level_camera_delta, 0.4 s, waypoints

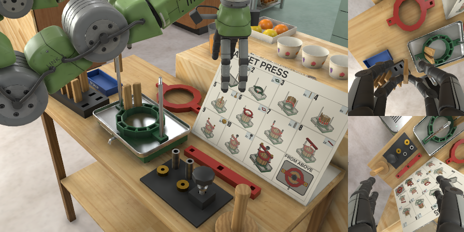R 124 384 722, 0 100 0, -4 0 100, 126, tips 18 -74 147, 18 74 147, -18 74 147, -18 -74 147. L -166 475 1080, -1 100 -1, 29 0 -96, 53, tips 18 34 147, 18 -34 147, -18 -11 148, -18 11 148. Base. Camera 728, 0 58 81, 100 -1 0

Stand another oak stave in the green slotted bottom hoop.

R499500499500500500500m500500500 L572469431500551499501i500499500m500518492r500482492 B500500500
